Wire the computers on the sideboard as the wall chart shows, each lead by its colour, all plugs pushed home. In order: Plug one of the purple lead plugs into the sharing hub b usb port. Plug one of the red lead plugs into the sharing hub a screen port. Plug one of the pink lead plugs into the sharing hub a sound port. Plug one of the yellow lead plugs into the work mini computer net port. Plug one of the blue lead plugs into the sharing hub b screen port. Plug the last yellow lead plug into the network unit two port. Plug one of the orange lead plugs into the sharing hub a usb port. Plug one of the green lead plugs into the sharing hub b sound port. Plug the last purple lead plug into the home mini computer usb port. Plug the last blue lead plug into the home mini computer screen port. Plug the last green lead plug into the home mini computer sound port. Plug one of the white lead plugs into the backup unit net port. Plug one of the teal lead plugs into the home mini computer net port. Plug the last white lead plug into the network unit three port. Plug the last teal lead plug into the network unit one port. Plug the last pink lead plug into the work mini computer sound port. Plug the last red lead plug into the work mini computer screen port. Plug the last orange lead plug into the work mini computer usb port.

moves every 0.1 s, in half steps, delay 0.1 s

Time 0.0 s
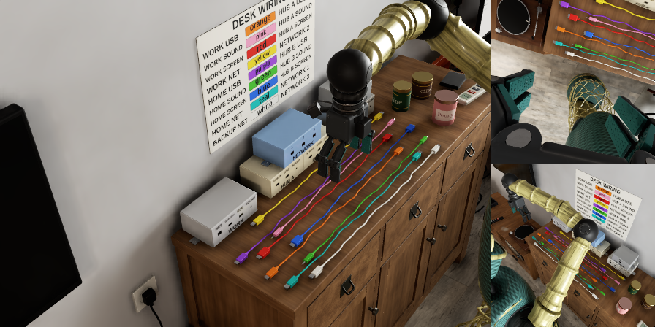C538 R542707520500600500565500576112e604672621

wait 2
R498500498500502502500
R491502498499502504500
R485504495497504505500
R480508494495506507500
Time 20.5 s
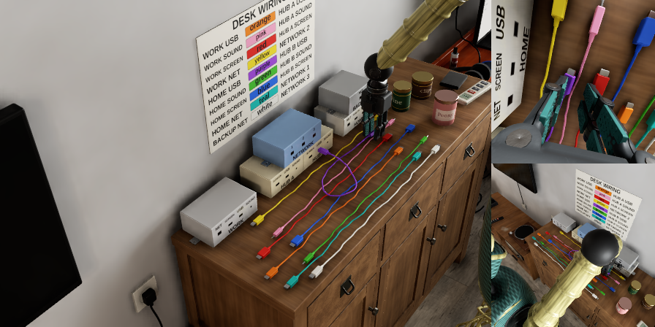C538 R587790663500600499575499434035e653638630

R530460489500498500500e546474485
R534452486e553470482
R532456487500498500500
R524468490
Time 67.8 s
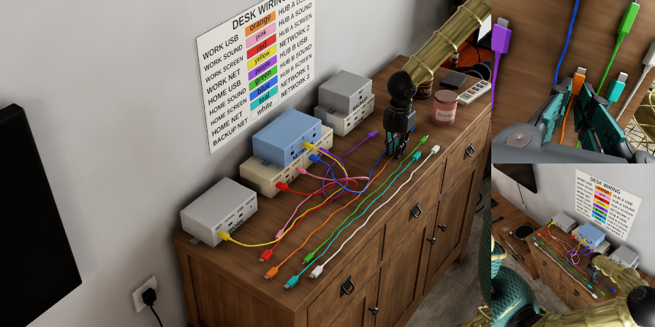C538 R600793640501600499576499435015e689659665

hold
R500490498
R500478498500498500500
R494464493500488500500e520496499
R491454488500474500500e521500501
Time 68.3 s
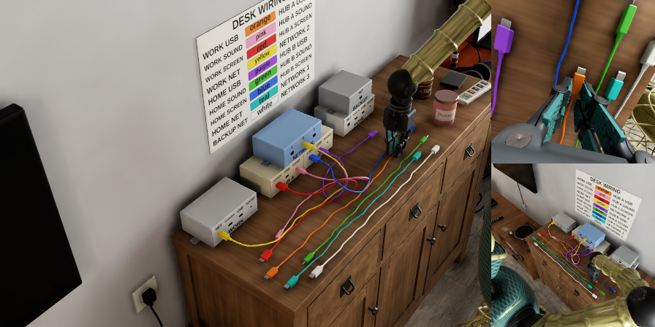C538 R600790640501600499577499436015e691658665

R483450479500456500500e515502503
R477450472500442500500e508506506
R474454467500434500500e500510508
R474456465500430500500e496512511
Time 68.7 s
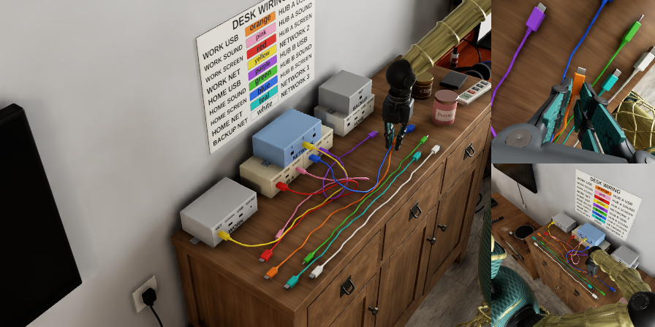C538 R597780636500600500593500462015e694658665

R474456465498428500500e492514512
R474456465498428500500e490512510
R472456465500428500500e485512507
R467458464500432500500e477510505
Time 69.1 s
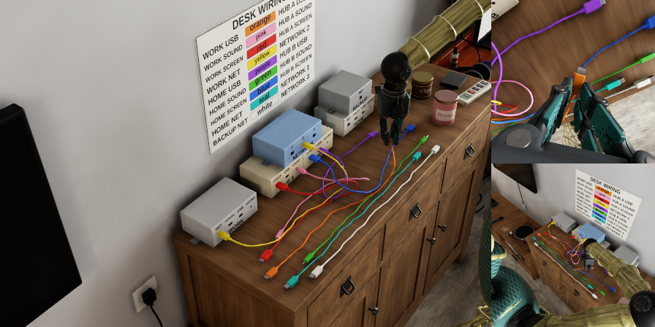C538 R591770629500600499599500516015e692660667

R452466462498442500500e457506500
R435474457498452500500e435500492
R412486454500466500500e408498482
R395492452500478500500e389498474
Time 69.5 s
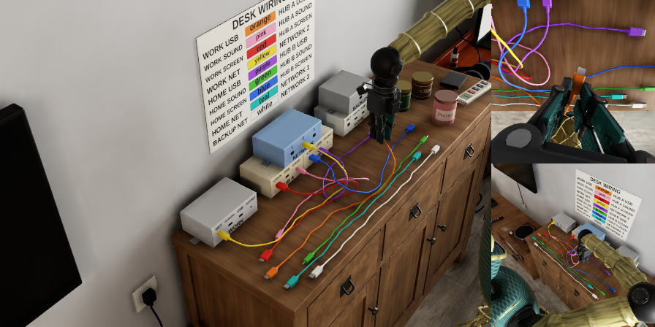C538 R581762620500600499582500557015e683661667

R386498450500484502500e384502467
R382498449500486502500e385508463
R384500449500486502500e388514460
R384502450500488502500e392516459
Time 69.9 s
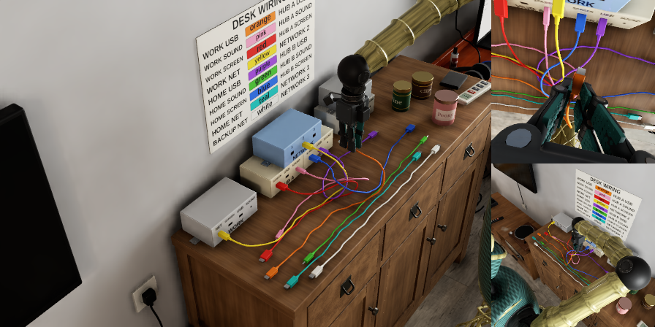C538 R557761610501600499573500569015e658662660

R395518454501488504500e401522461
R412540463499490504500e413532469
R435566478498494502500e428540481
R455582494500496502500e442544491
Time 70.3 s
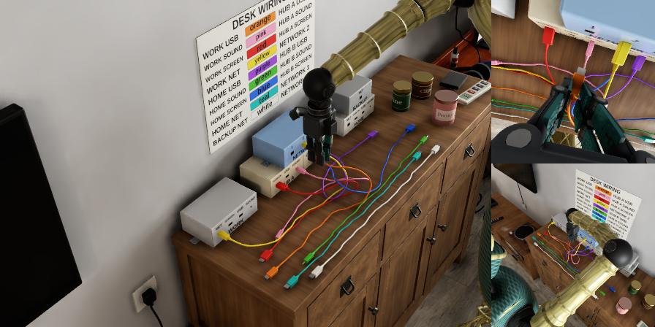C538 R534765600501600499566500575015e635667651

R469580507e459542499
R477566516e470536505
R484544518
R487524513
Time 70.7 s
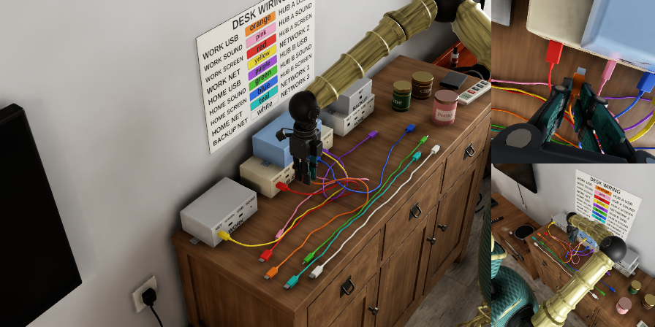C538 R526781600501600499564500577015e625676651

R493508506
R498502502
hold
hold
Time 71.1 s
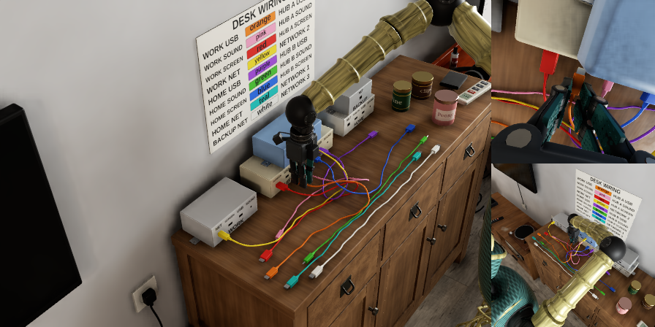C538 R524785602500600499564501577015e623678651

hold
hold
R496500501
R493502504
R491502504
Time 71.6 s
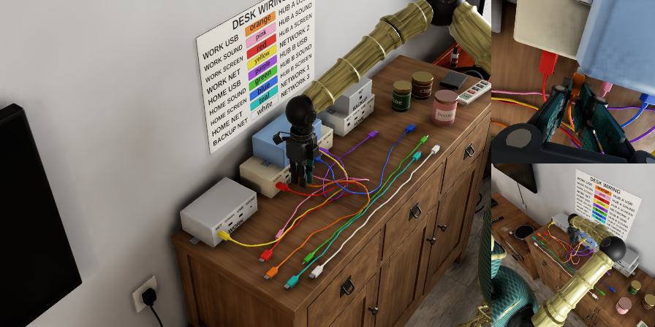C538 R524785602500600499564501576015e623678651

R491500506500502500500
R490500509
R486500511
R485498514
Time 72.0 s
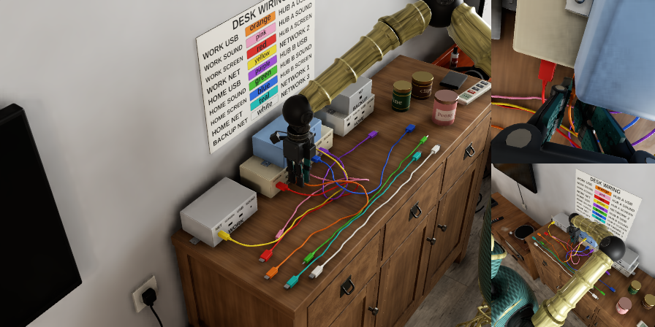C538 R522785603500600499565501576015e622679650

R483500514e497510503
R485500514
hold
hold
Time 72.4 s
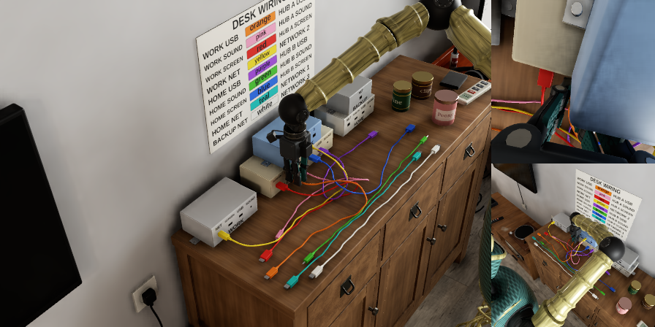C538 R520785605501600498565500576015e621681651

R497500503
R502500500502500502510
hold
R502500498500500502500
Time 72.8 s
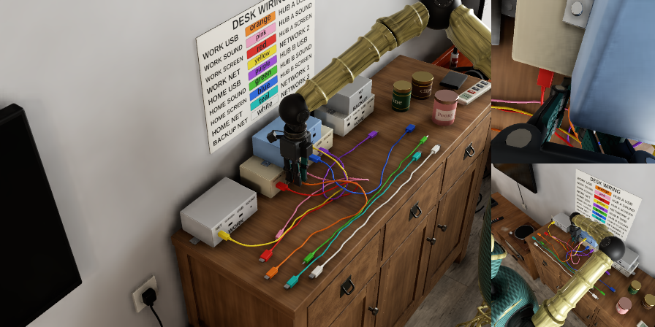C538 R521785605501600499565500576021e621680651

R502500498
R502498500
R502490500
R503480495
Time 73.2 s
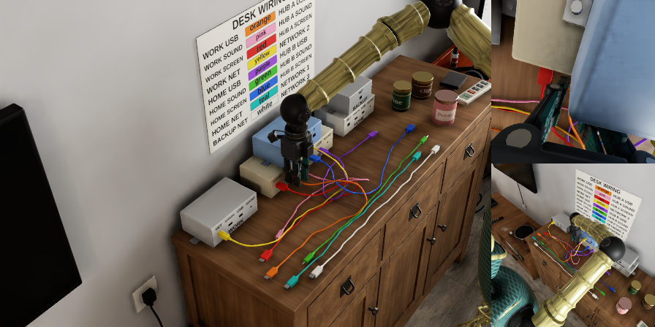C538 R521785605500600499565501576025e622680651

R512468483500496498500e510486498
R519462467500490498500e512482497
R520466444500476500500e506482492
R520476426500460500500e495488487
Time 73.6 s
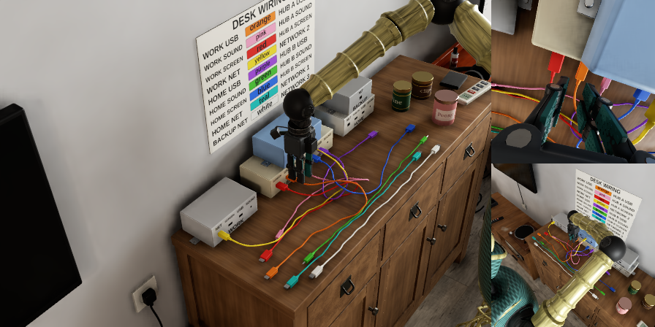C538 R524778600500600499560501580025e624677650

R513490411500446500500e480502482
R503500403500436500500e466514477
R498506400500430500500e457522473
R498504400500428500525e455524473
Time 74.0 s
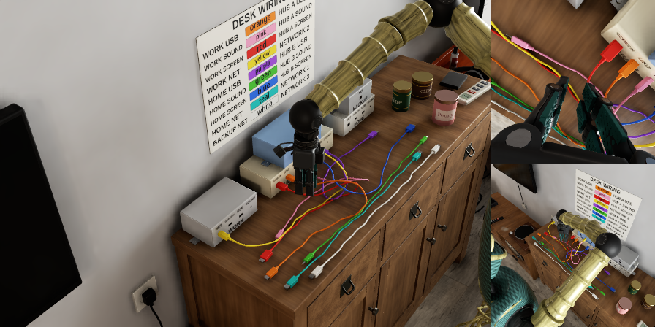C538 R526776580500600499521501598025e620677646

R500502400500428500500e454524469
R500504400498430500500e453524466
R498504400498430500500e453526464
R498504402500430500500e452528462
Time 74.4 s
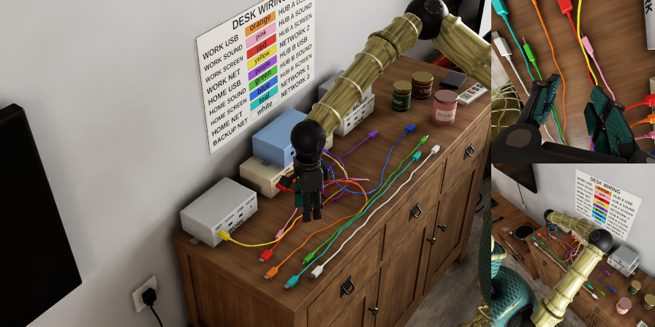C538 R526777559500600499468501595050e609682639

R500504408500436500500e456526461
R500504418500442500500e461522462
R501502440498458500500e473516473
R500502463498474500500e484512483
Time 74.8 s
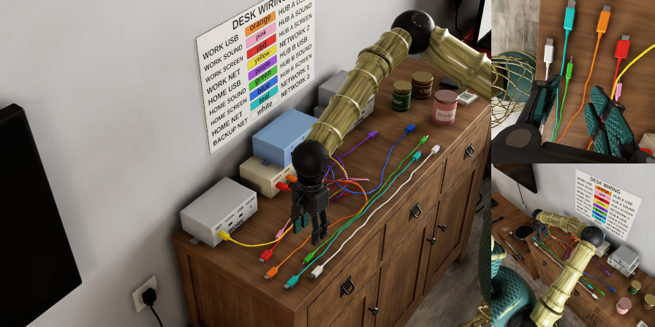C538 R525777540501600500428501570050e599687630

R500500484500488500500e492508494
Re498502498
hold
hold
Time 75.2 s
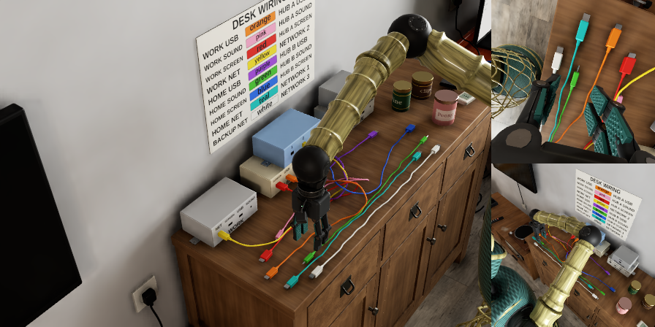C538 R525777536500600500423501564050e597688628

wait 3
R500500502
hold
R500500500
hold
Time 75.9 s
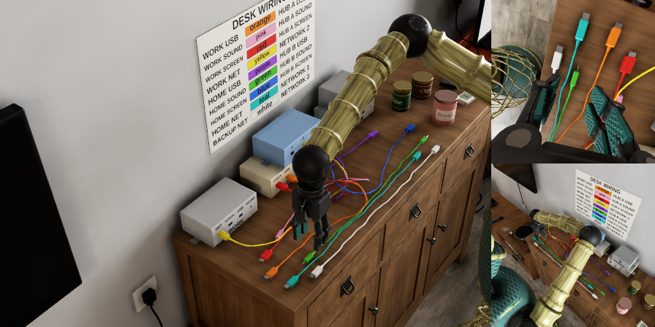C538 R525778537500600500423501564050e597688628

hold
R502514502500500500479
R507528503
R511544504498498500500
R511552504e494524510
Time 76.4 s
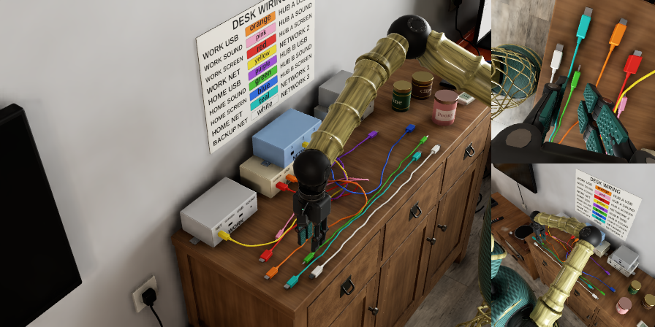C538 R526782537500600499423501564029e597689628

R509546504e494524508
R504534501e492518502
R502524500e494512499
R500516500e496508499
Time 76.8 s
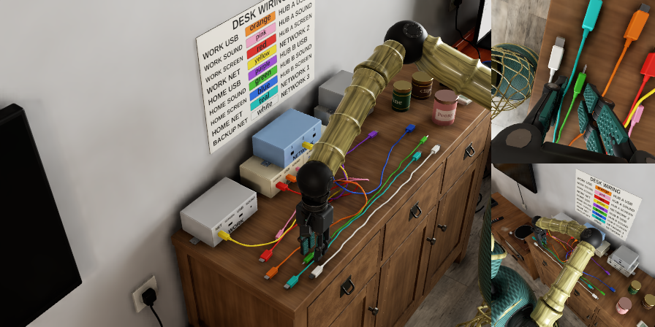C538 R528791538500600499422501563029e596694629

Re498504498
hold
R502500500500500502471
hold
